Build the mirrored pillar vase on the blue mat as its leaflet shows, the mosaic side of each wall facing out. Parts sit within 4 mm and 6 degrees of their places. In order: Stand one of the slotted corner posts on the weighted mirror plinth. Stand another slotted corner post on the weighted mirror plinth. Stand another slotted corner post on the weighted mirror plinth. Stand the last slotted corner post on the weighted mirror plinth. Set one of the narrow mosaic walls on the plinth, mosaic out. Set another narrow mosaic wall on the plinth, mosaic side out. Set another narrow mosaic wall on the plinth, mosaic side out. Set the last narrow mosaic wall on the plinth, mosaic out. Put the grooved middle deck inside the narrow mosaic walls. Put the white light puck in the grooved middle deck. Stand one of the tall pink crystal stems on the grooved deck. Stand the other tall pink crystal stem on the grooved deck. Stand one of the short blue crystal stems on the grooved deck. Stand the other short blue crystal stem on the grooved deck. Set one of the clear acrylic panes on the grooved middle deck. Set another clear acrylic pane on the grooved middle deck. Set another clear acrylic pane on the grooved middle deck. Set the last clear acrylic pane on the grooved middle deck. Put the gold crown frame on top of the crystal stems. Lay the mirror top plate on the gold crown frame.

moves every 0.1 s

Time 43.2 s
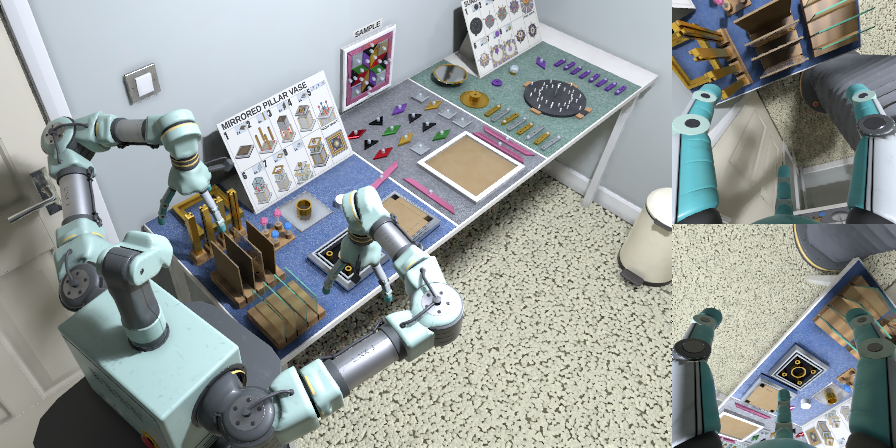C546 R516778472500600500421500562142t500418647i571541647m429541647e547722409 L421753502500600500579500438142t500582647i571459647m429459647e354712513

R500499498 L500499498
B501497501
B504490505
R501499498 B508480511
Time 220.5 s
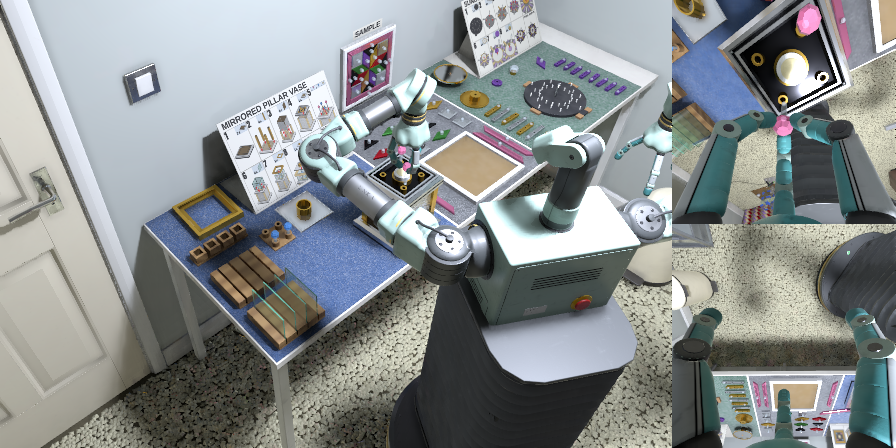C546 R708765556500600500402500479142t500418647i571541647m429541647e751732507 L549762555500600501570500571019t500516647i516491646m485491646e493727519

hold
hold
L499499499
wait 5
L500502500498499501500
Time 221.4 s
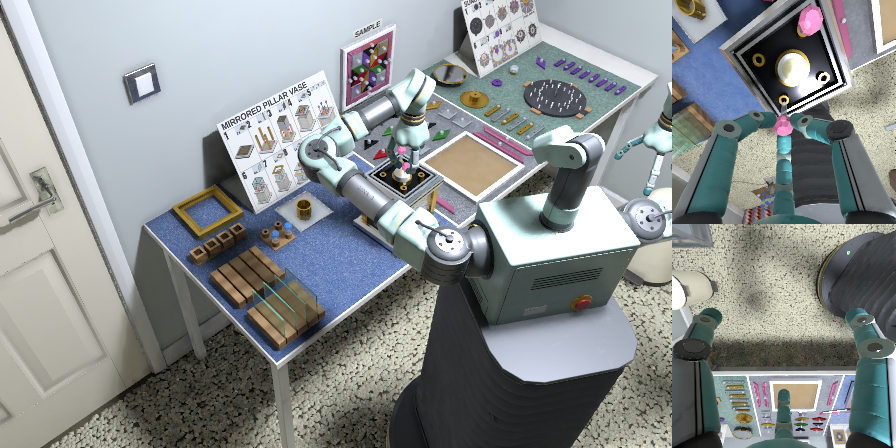C546 R708765556500600500402500478142t500418647i571541647m429541647e751732507 L548762555500600501570500571019t500516647i516491646m485491646e493727518

L500506501497499502500
L500509502
L500511501
L499512500499500501500
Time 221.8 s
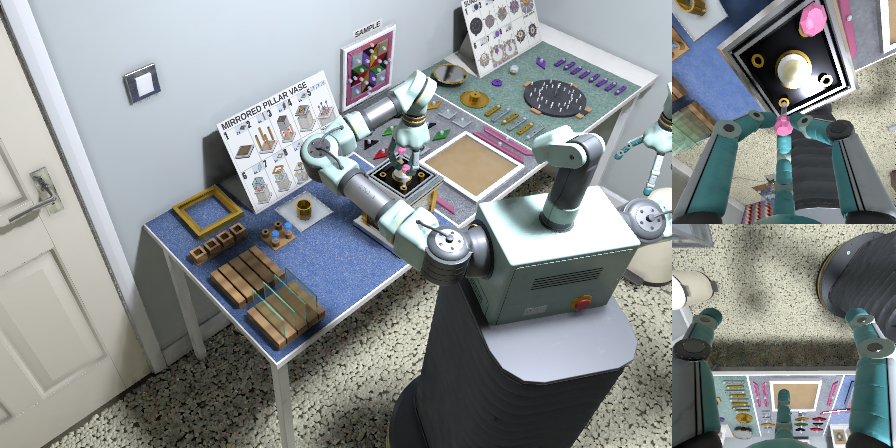C546 R708765556500600500402500478142t500418647i571541647m429541647e751732507 L549765556498600498570503572019t500516647i516491646m485491646e494727520

L499514499
L499515498
L499515498
L499511499
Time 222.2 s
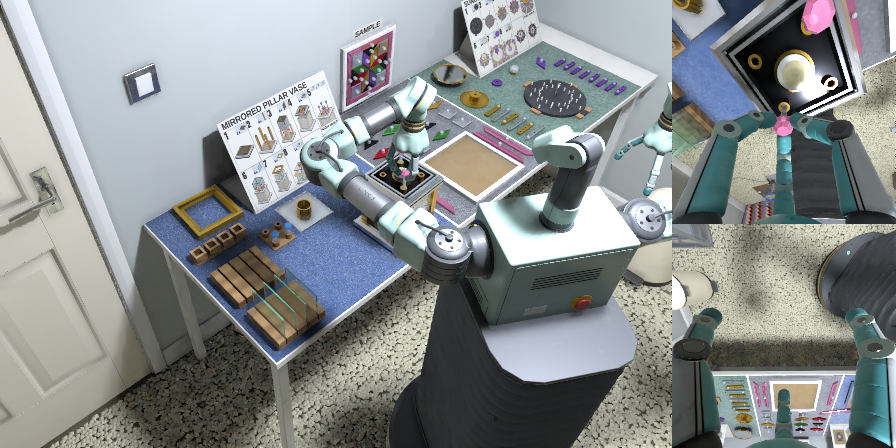C546 R708765556500600500402500478142t500418647i571541647m429541647e751732507 L549770556498600497570504572019t500516647i516490646m485491646e494730520

L499506499
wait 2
Lt500495498i495504497m506504497
Lt500498499i498501499m502501499
Lt500501500i501500500m499500500
Lt500502500i502499500m498499500
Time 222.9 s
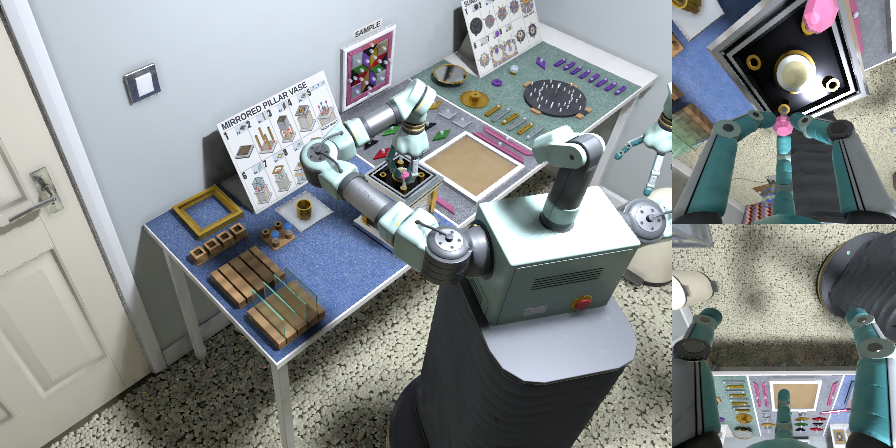C546 R708765556500600500402500479142t500418647i571541647m429541647e751732507 L549771556498600497570503572021t500517647i517490646m484491647e494731520

Lt500503500i503498500m497498500
Lt500504500i504498500m496498500
Lt500507500i505497500m495497500
Li503499500
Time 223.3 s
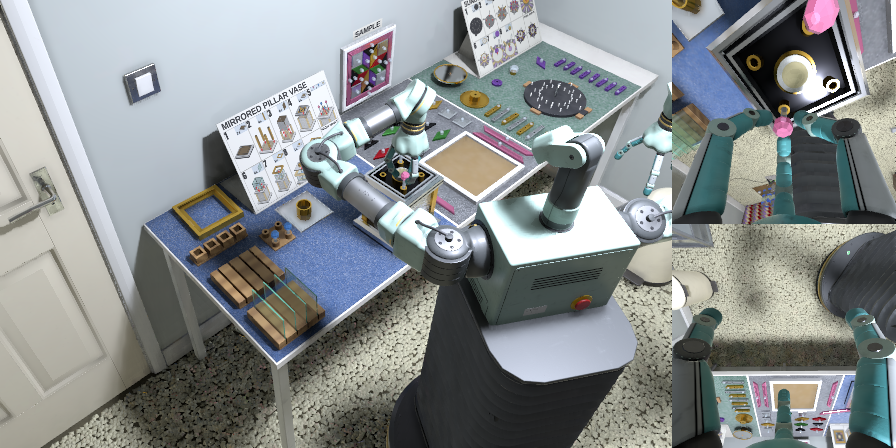C546 R708765556500600500402500478142t500418647i571541647m429541647e751732507 L549771556498600497570504572031t500523647i521488646m480488647e494731520

Lm498499500
Lt500501500
L500497499
L499488499
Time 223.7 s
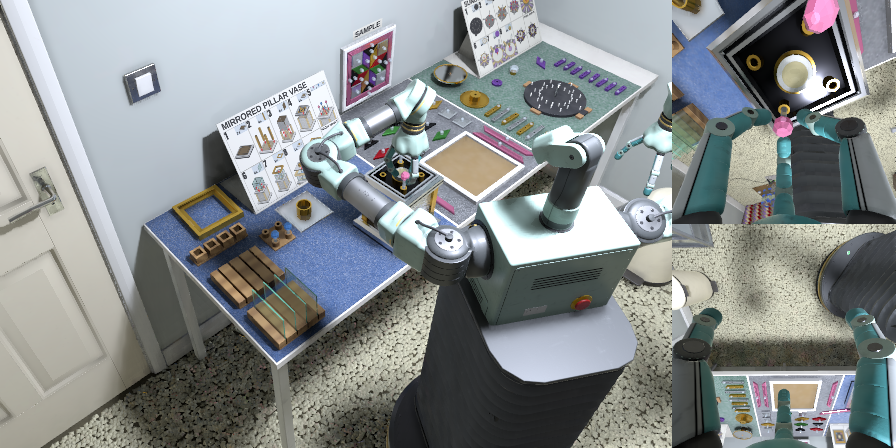C546 R708765556500600500402500478142t500418647i571541647m429541647e751732507 L549771556498600497570504572034t500525647i522488646m478487647e494731520

L497477499
L484469498
L469468498
L451478498501501499500
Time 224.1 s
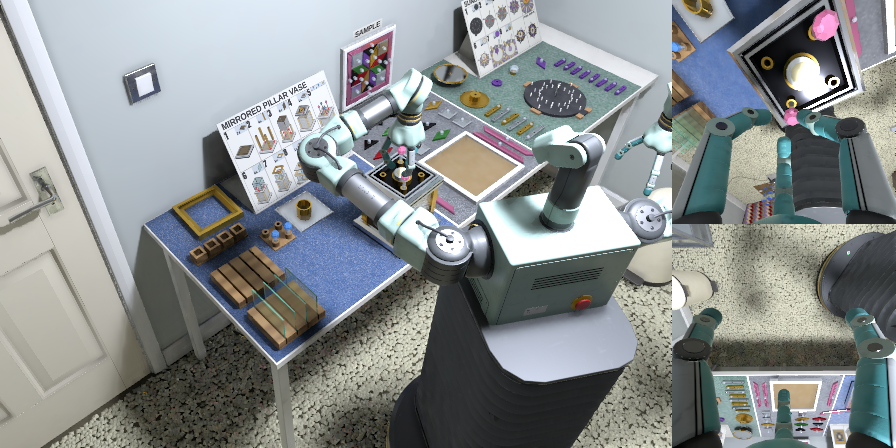C546 R708765556500600500402500479142t500418647i571541647m429541647e751732507 L544763556498600497570504572034t500525647i522488646m478487647e493725518

L439490498
L433507499e469505461
L432519499501501500500e471513462
L434529499e475520466
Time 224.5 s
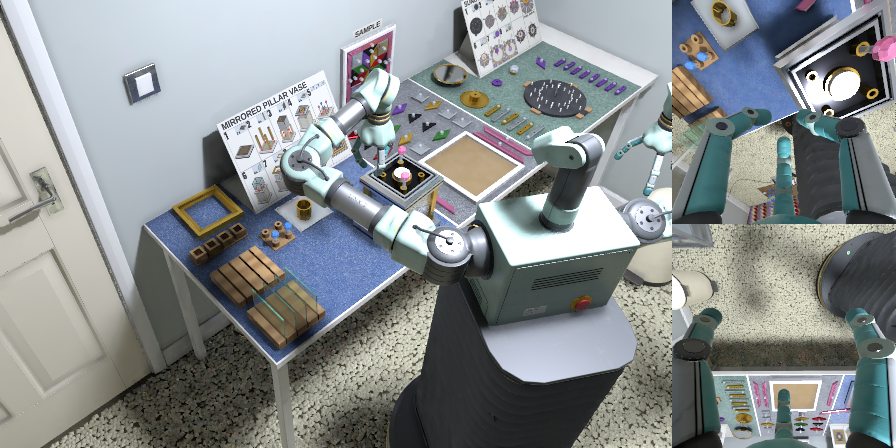C546 R708765556500600500402500478142t500418647i571541647m429541647e751732507 L524764556499600498570502571034t500525647i522488646m478487647e483724506

L436535499501502500500
L438540498
L440543498
L441545498501501500500
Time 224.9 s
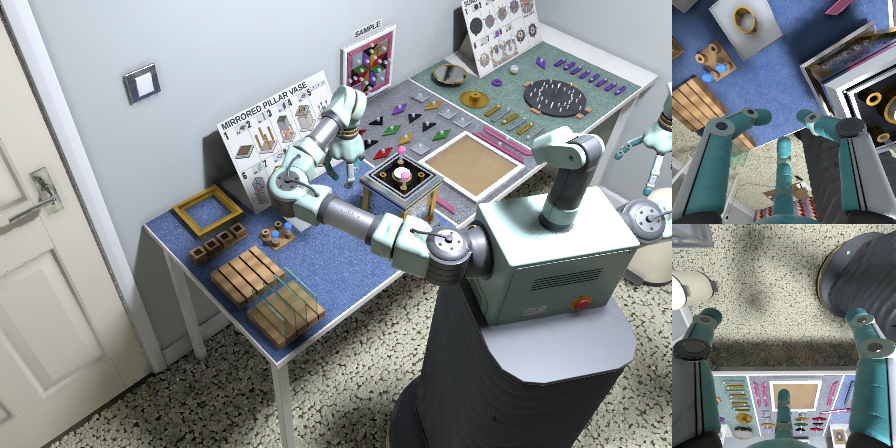C546 R708765556500600500402500479142t500418647i571541647m429541647e751733507 L506776556499600499571501570034t500525647i522488646m478487647e477731496

L442546499501501500500
L442547499
L443547499501501500500
L443547499
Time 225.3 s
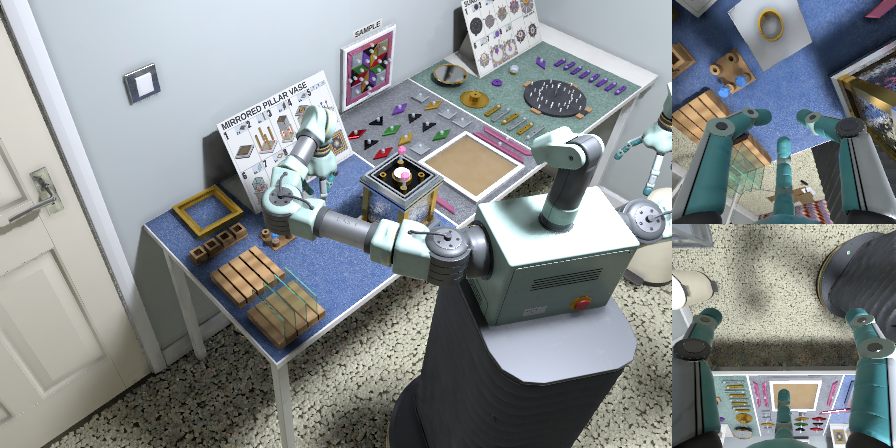C546 R707765556500600500402500478142t500418647i571541647m429541647e751733507 L489791556500600499572501569034t500525647i522488646m478487647e473738489

L444546498501502500500
L446545498
L449543498
L460538499
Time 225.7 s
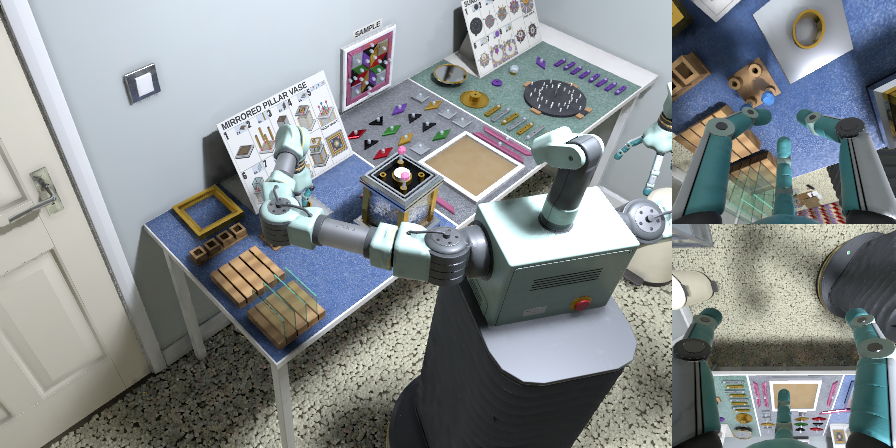C546 R707765556500600500402500478142t500418647i571541647m429541647e751733507 L472805556500600500573500568034t500525647i522488646m478487647e472743486

L472532499
L484521499
hold
hold
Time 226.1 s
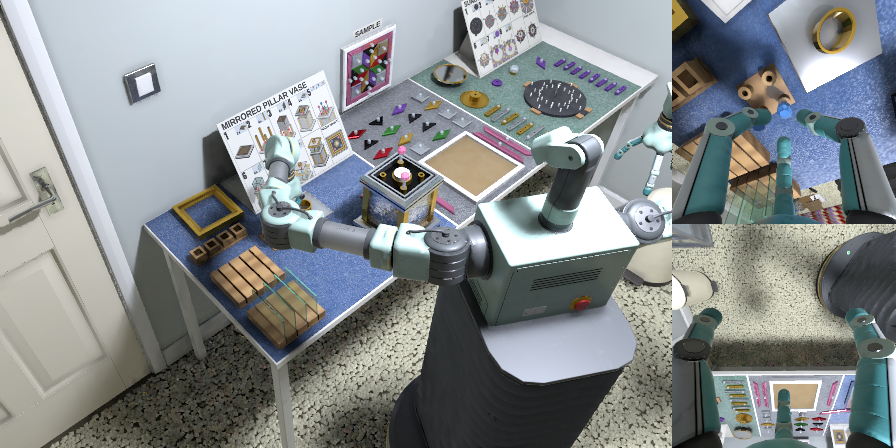C546 R707765556500600500402500478142t500418647i571541647m429541647e751733507 L467812556500600500573500568034t500525647i522488646m478487647e473747486

L500500499501500500500
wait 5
L501498499
hold
hold
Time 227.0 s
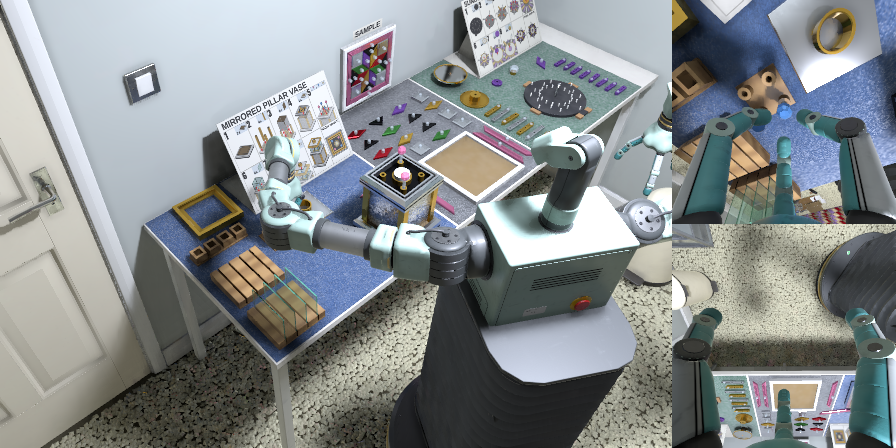C546 R707765556500600500402500478142t500418647i571541647m429541647e751732507 L467812556500600501573500568034t500525647i522488646m478487647e473747485

hold
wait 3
L501510499
L501520499
L501528499
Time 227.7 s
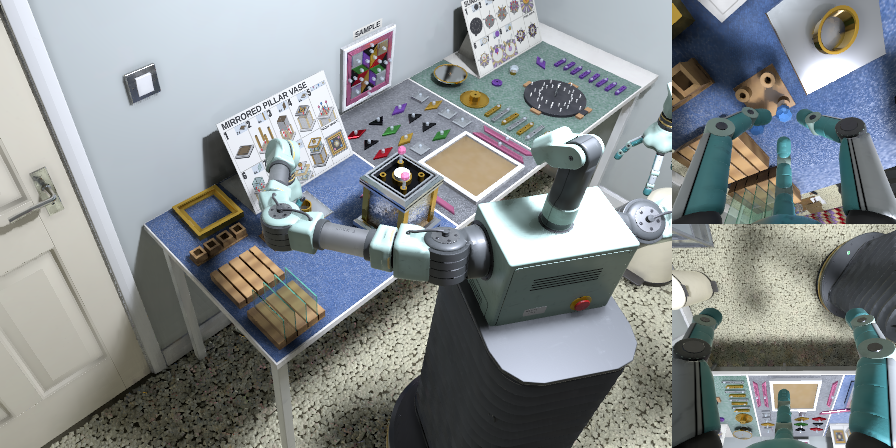C546 R707765556500600500402500478142t500418647i571541647m429541647e751732507 L467815556500600501573500568034t500525647i522488646m478487647e473748485

L501527499
L501519500
hold
L500503499
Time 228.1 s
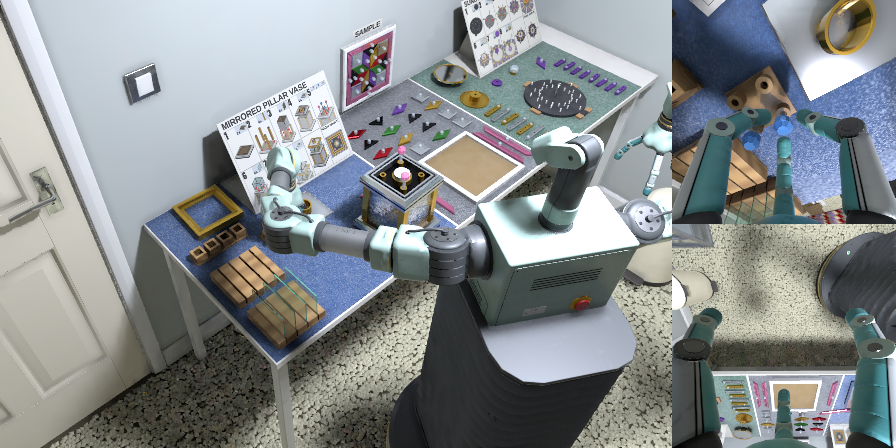C546 R707765556500600500402500478142t500418647i571541647m429541647e751732507 L467821556500600501573500568034t500525647i522488646m478487647e474751486

L500500499
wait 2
Lt500495500i497502500m504502500
Li496502500m504503500
Lt500495500i496502500m504503500
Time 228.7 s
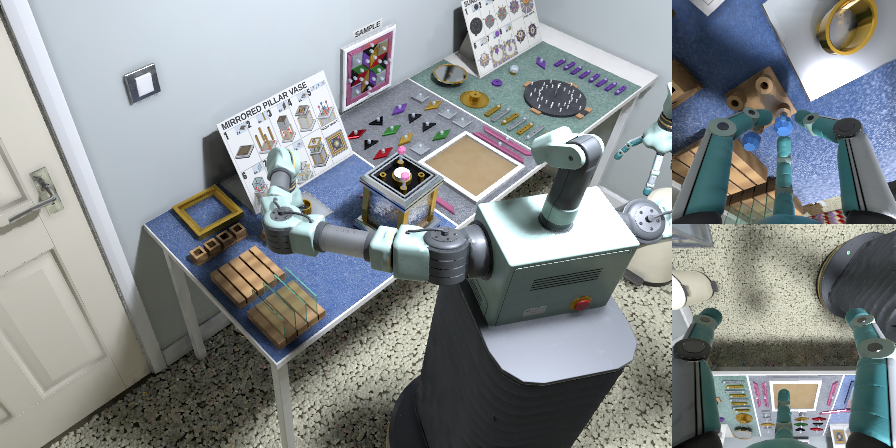C546 R707765556500600500402500478142t500418647i571541647m429541647e751732507 L467821556500600501573500568029t500522647i520489647m481489647e474751486

Lt500495500i496502500m505503500
Lt500495500i496502500m505502500
Lt500495500i496502500m505502500
Lt500499499i499501499m502501499
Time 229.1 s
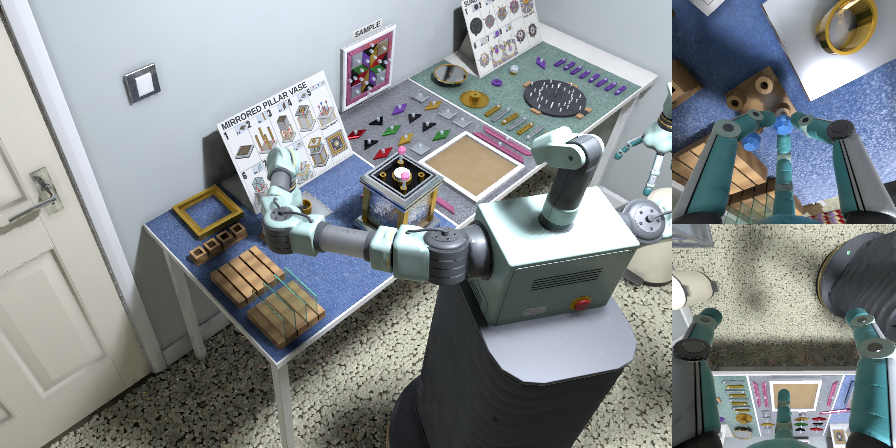C546 R707765556500600500402500478142t500418647i571541647m429541647e751732507 L467821556500600501573500568021t500517647i517490647m484491647e474751486

Lt500496498i494503497m506504497
L500497499t500493496i491505495m509506494
L500487499m508505495
L501473499m508505496
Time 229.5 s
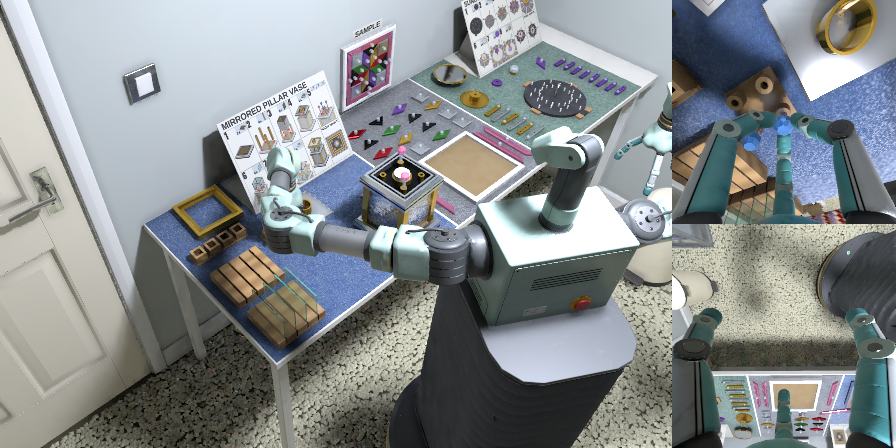C546 R707765556500600500402500478142t500418647i571541647m429541647e751733507 L467821556500600501573500568019t500517646i516491646m485491646e474751486

L507456499
L515443500i493505497
L530439502
L542440504500499500500
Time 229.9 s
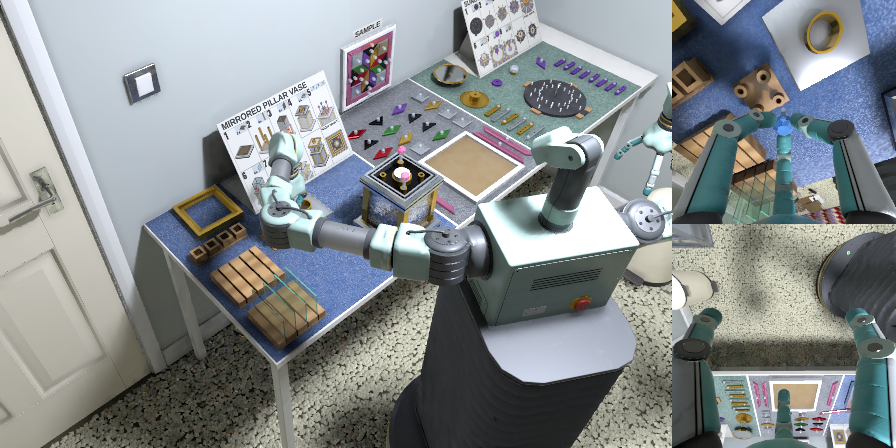C546 R707765556500600500402500478142t500418647i571541647m429541647e751732507 L471807557500600501573499568019t500516646i516491646m485491646e472745485

L552443506
L557445506
L558446506499499500500
L559446506
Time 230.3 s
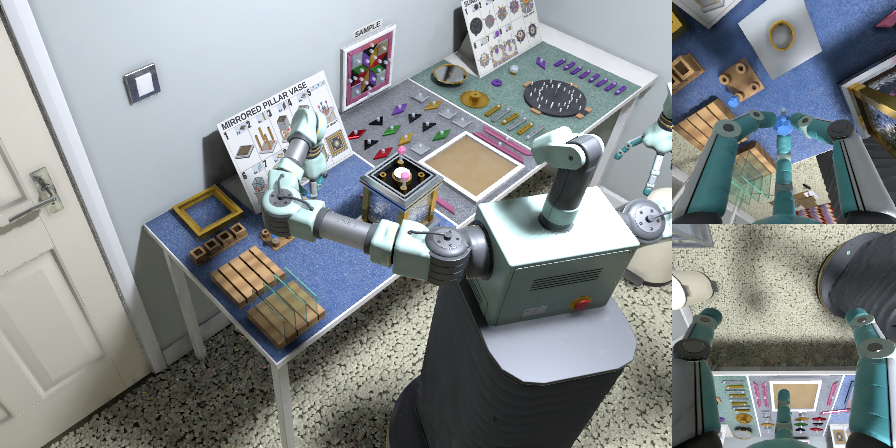C546 R707765556500600500402500478142t500418647i571541647m429541647e751732507 L487790559500600501573500569019t500516646i516491646m485491646e473738489

L559446506
L560447506500499500500
L560448506
L562451507
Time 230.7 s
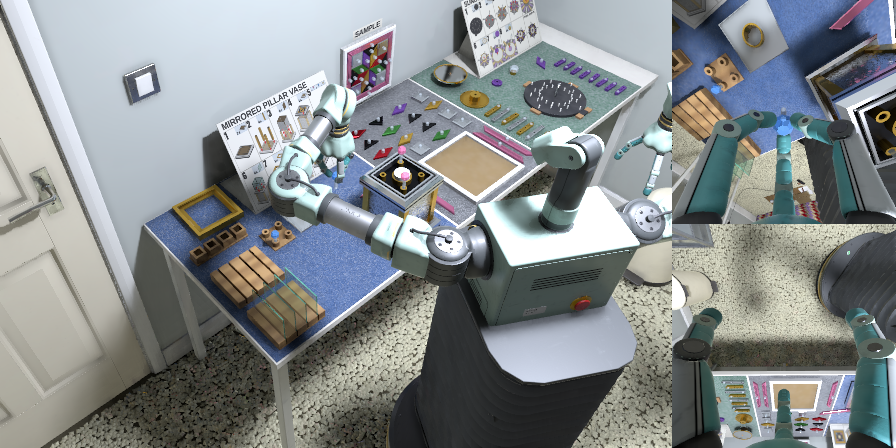C546 R707765556500600500402500478142t500418647i571541647m429541647e751732507 L504774561499600501572500569019t500516646i516491646m486491646e478730497

L565457507500499499500e526479539
L569464508e530484542
L573474508
L576482508500499500500
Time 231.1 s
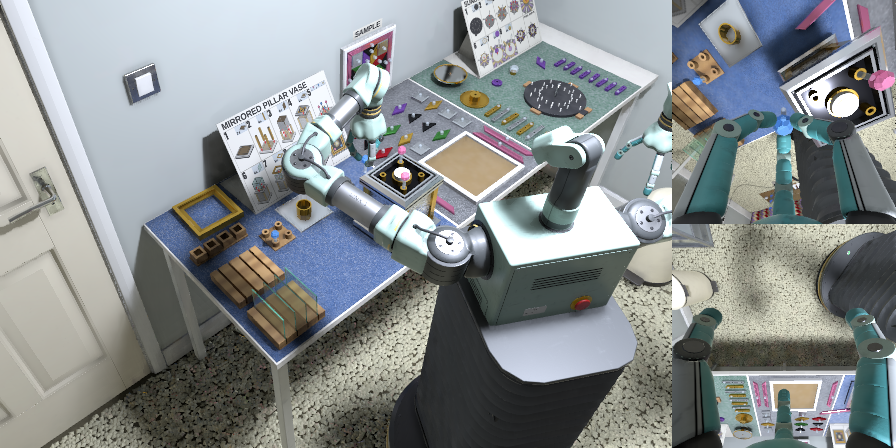C546 R708765556500600500402500478142t500418647i571541647m429541647e751732507 L525762564500600501572500570019t500516646i516491646m486491646e485724509

L577489508
L577494509500498500500
L576500508
L571505508i492504496m507506496e547509541
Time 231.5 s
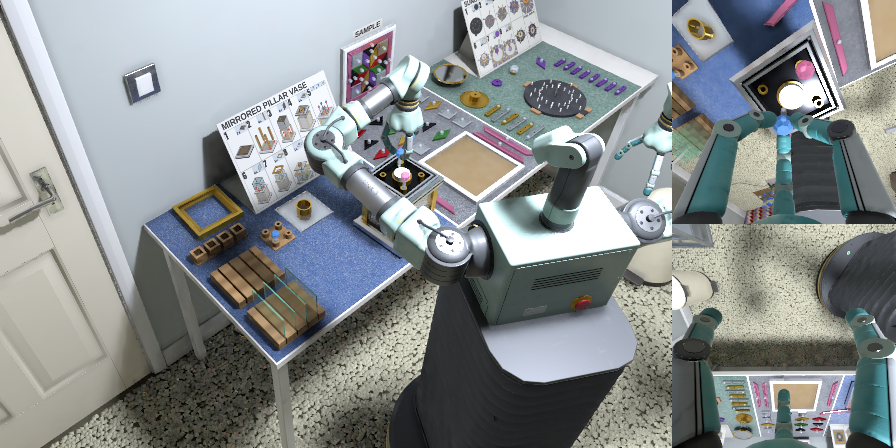C546 R708765556500600500402500478142t500418647i571541647m429541647e751732507 L548760567499600501570500571019t500516646i516491646m486491646e498722523

L553514505
L533520503
L515518501
hold
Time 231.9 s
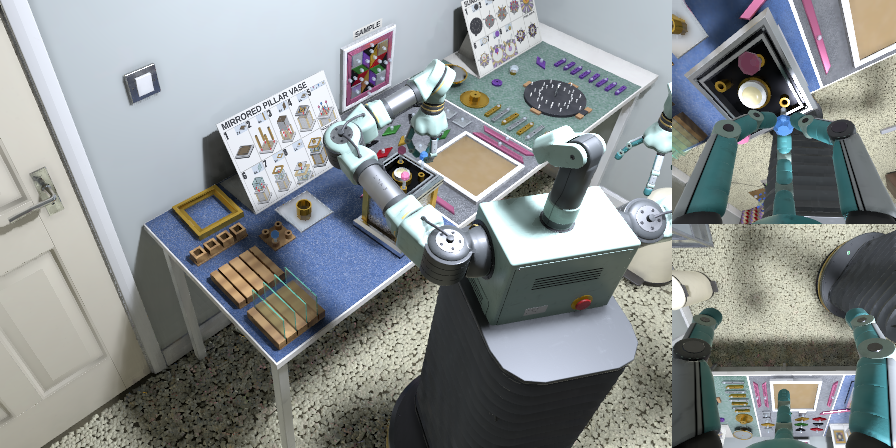C546 R708765556500600500402500479142t500418647i571541647m429541647e751732507 L562765569499600500570500571019t500517646i516491646m485492646e507727530

hold
hold
hold
hold
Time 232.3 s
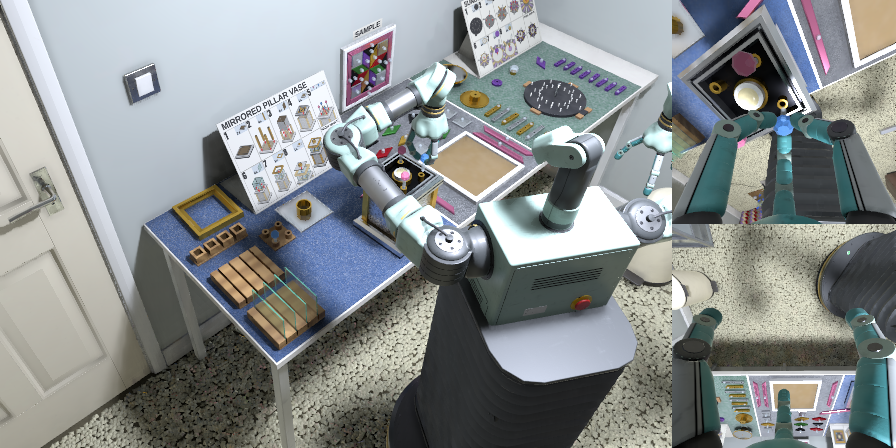C546 R708765556500600500402500478142t500418647i571541647m429541647e751732507 L562766569499600501570500571019t500517646i516491646m485492646e507728531

hold
L498499498
L497499498
hold
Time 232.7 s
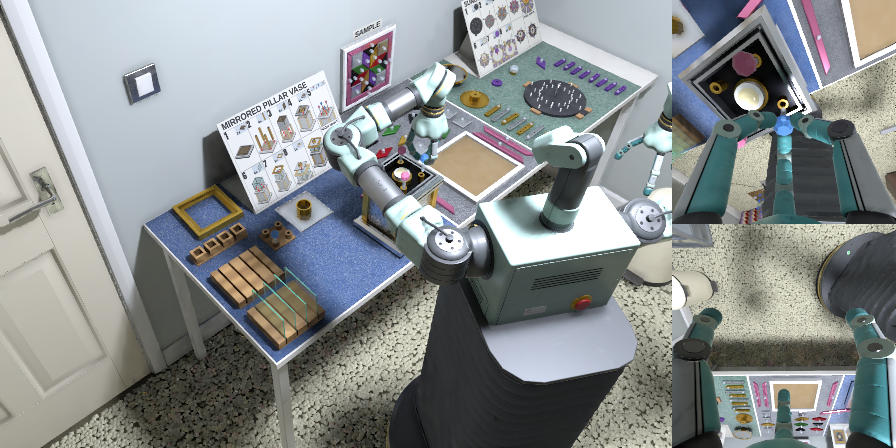C546 R708765556500600500402500479142t500418647i571541647m429541647e751732507 L562766569499600501570500571019t500517646i516491646m485492646e507728530

hold
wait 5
L499504499
L499509500501499501500i493505497
L499514500
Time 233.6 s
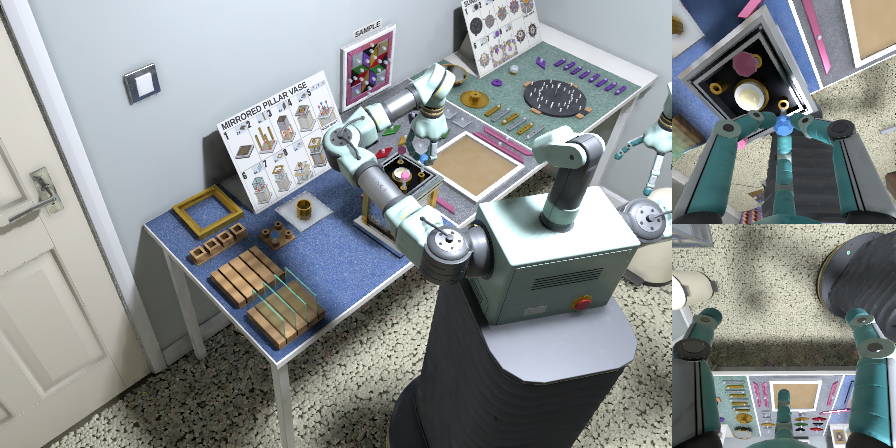C546 R708765556500600500402500478142t500418647i571541647m429541647e751732507 L562767569499600501570500571019t500517646i516491646m485492646e507729530

L499516500
L500518499501500500500
L499518499
L500514499
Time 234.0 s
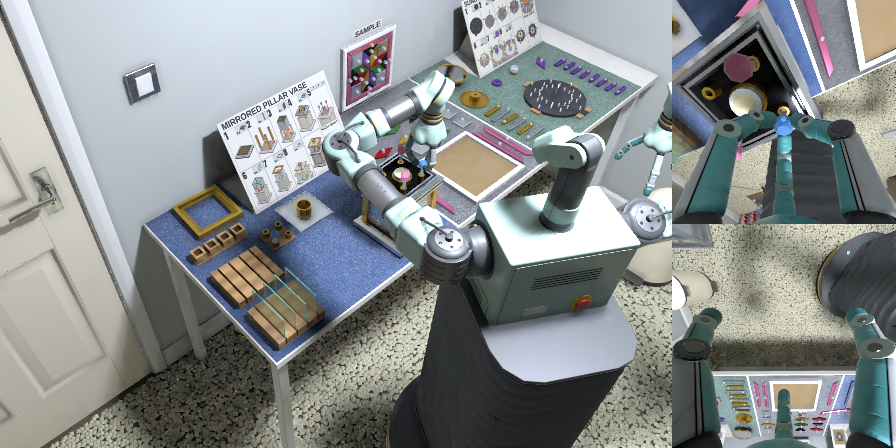C546 R708765556500600500402500478142t500418647i571541647m429541647e751732507 L562773569499600502570500572019t500517646i516491646m485492646e506732530

hold
hold
hold
hold
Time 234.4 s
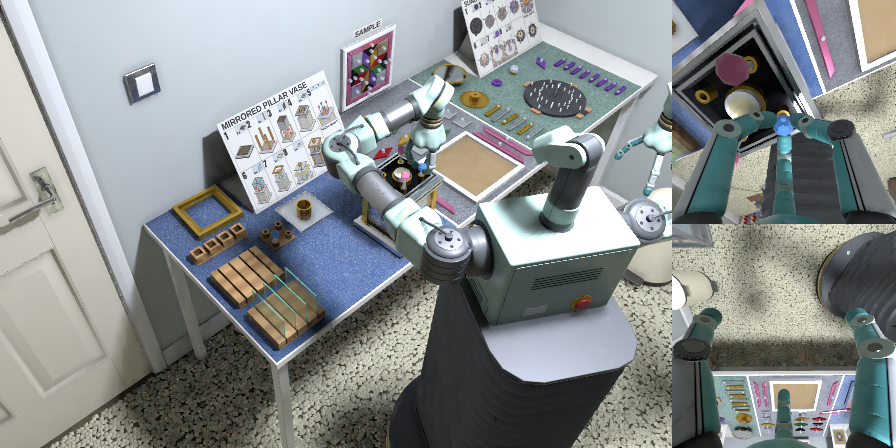C546 R708765556500600500402500478142t500418647i571541647m429541647e751732507 L562775570499600502570500572019t500517646i516491646m485492646e506734530

Lt500495498i495504497m506504497
Lt500498499i498501499m502501499
Lt500501500i501500500m499500500
Lt500502500i502499500m498499500
Lt500503500i503498500m497499500
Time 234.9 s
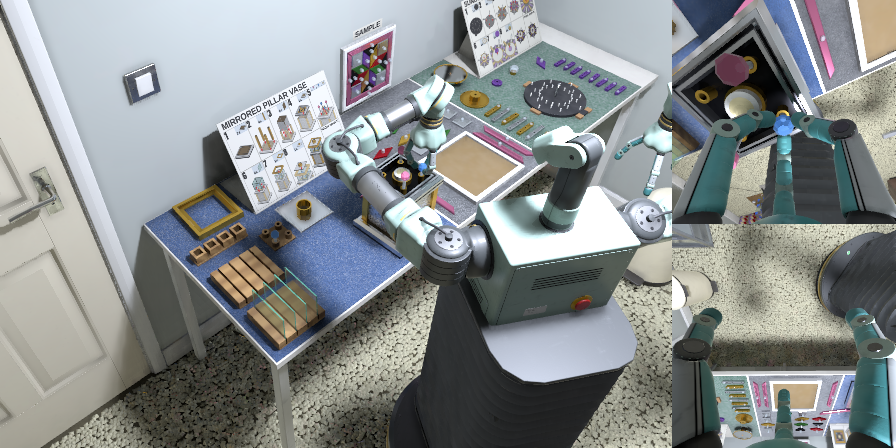C546 R708765556500600500402500479142t500418647i571541647m429541647e751732507 L562775570499600502570500572022t500519647i517490646m484491646e506734530

Lt500504500i504498500m496498500
L499499498t500506500i504498500m495497500
hold
hold
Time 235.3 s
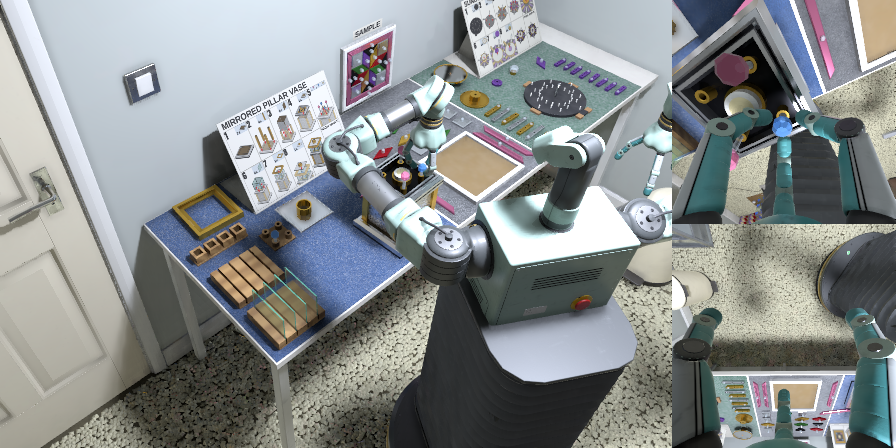C546 R708765556500600500402500478142t500418647i571541647m429541647e751732507 L562775569499600502570499572033t500524647i521488646m479488646e506734530

hold
L499497499
L499487499
L498475499
L492461497
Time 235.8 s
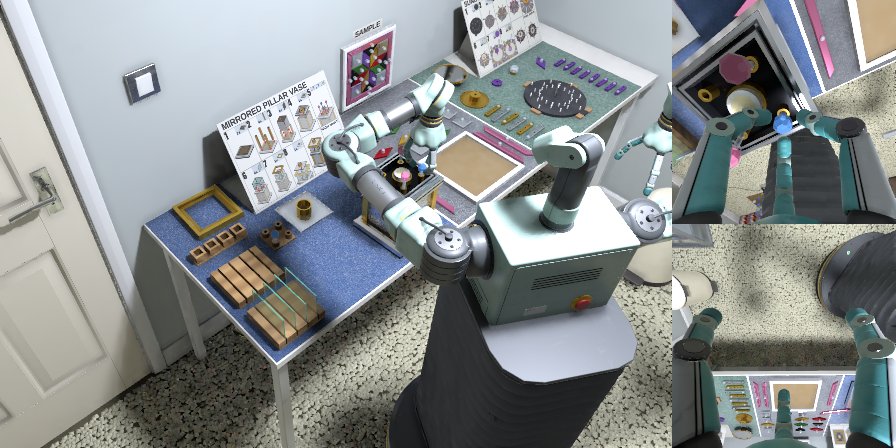C546 R708765556500600500402500478142t500418647i571541647m429541647e751732507 L562773570499600502570500572034t500525646i522488646m478488646e506732530

L482453495
L464461491e480473481
L446475487e467485471
L433489485500501500500e458494462
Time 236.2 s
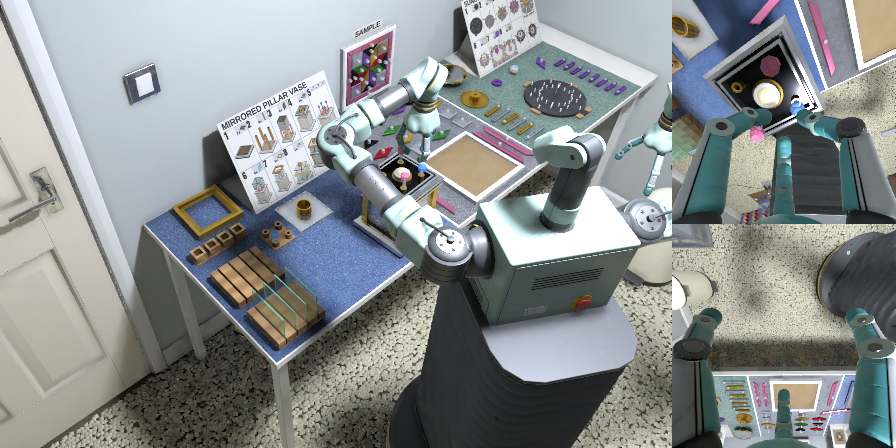C546 R708765556500600500402500479142t500418647i571541647m429541647e751732507 L554761568499600502570499572034t500525646i522488646m478488646e501724525

L427497484e456500458
L426505484
L428512483499501500500
L430521484
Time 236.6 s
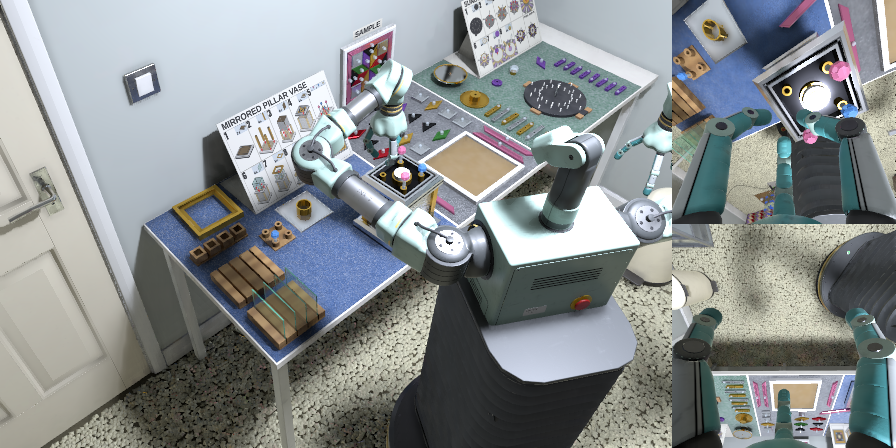C546 R707765556500600500402500478142t500418647i571541647m429541647e751732507 L532762563499600502571499571034t500525646i522488646m478488646e488724512

L432528484499501500500
L433534485
L435537485500501500500
L436539486500501500500
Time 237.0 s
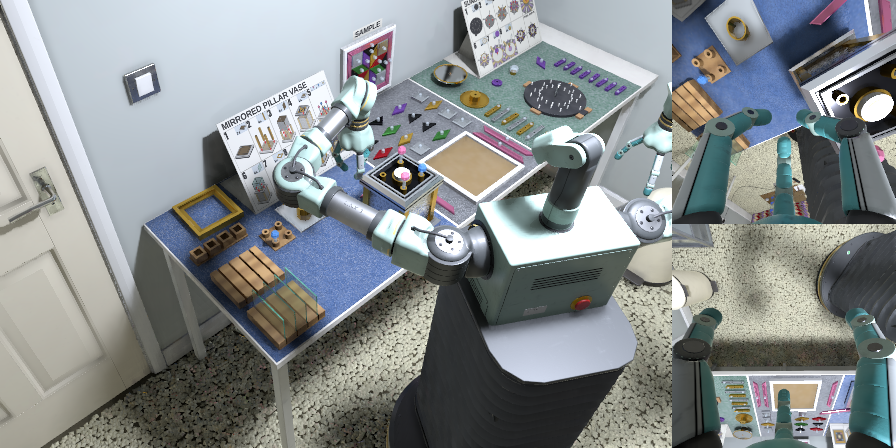C546 R708765556500600500402500478142t500418647i571541647m429541647e751732507 L512771559499600501571500570034t500525646i522488646m478488646e479729499

L437540486
L438541486500501500500
L439543486
L439543486500501500500
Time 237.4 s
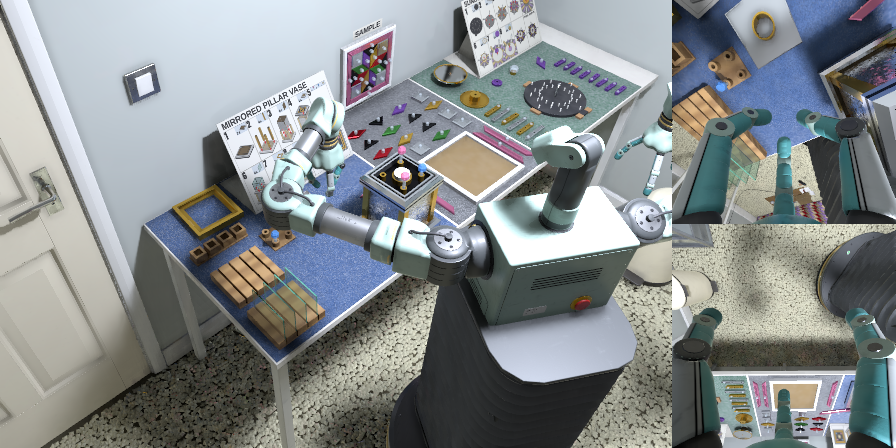C546 R708765556500600500402500478142t500418647i571541647m429541647e751732507 L493784555500600501572500569034t500525646i522488646m478488646e473735488

L439543486
L439543487500501500500
L440543487
L442542487
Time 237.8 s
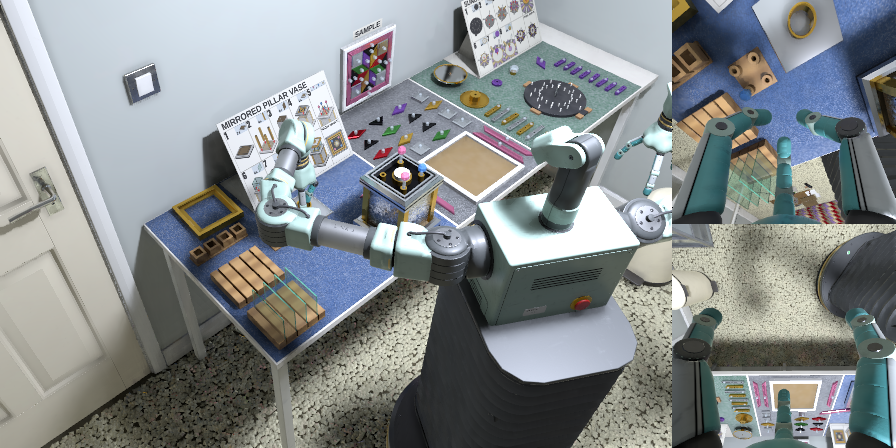C546 R707765556500600500402500478142t500418647i571541647m429541647e751732507 L475797552500600500573499569034t500525646i522488646m478488646e471740481

L445540487500501501500
L456536489
L469530492
L482520495
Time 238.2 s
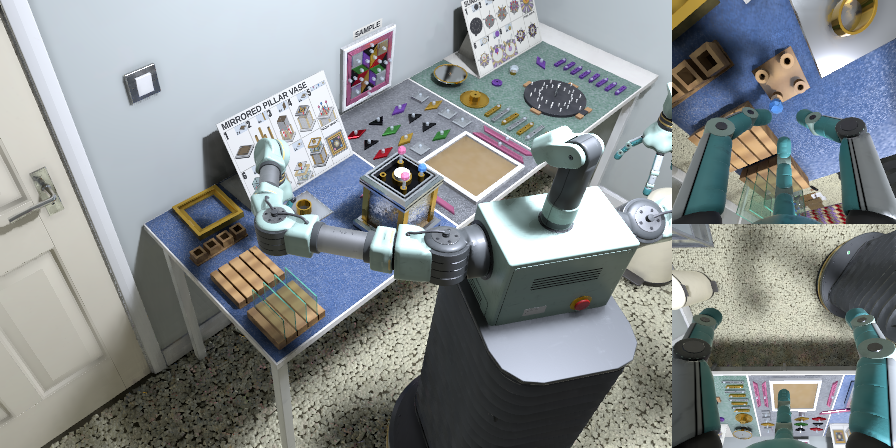C546 R707765556500600500402500478142t500418647i571541647m429541647e751732507 L460809548500600500573500568034t500525646i522488646m478488646e470744479

hold
hold
hold
hold
hold
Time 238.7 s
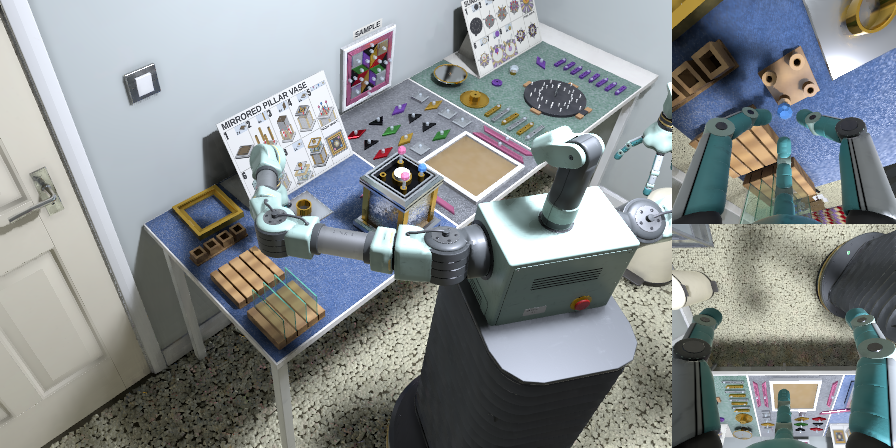C546 R707765556500600500402500478142t500418647i571541647m429541647e751732507 L458812548500600500573500568034t500525646i522488646m478488646e470745478

hold
L501498500
L502498500
hold
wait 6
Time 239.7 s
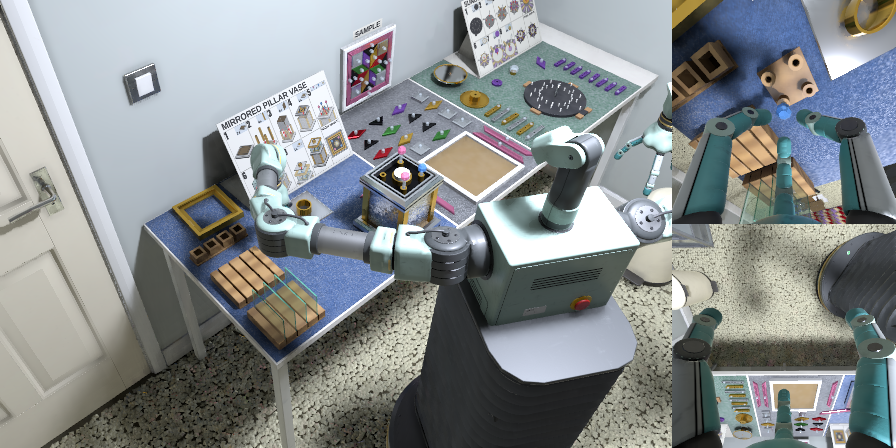C546 R707765556500600500402500478142t500418647i571541647m429541647e751732507 L458812548500600500573500568034t500525646i522488646m478488646e470745479

L500510498
L500520498
L500528498
L500527499
